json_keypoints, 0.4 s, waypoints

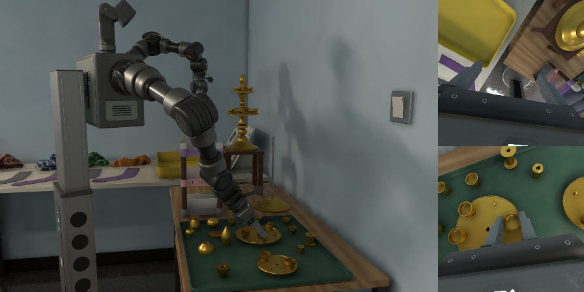R 393 -583 48, 58 -28 -77, -43 -90 0, 32. L 587 243 438, 0 0 -100, 0 -100 0, 110. Base. Camera -355 -1553 545, 50 85 -16, 86 -51 0
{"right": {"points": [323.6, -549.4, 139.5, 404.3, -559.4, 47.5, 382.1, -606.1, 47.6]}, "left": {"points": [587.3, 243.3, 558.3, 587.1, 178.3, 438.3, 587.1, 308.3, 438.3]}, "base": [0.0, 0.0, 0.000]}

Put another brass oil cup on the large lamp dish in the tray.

{"right": {"points": [323.8, -549.5, 139.5, 407.0, -554.1, 47.5, 379.7, -611.5, 47.6]}, "left": {"points": [587.5, 243.0, 558.3, 587.3, 178.1, 438.2, 587.2, 308.1, 438.3]}}
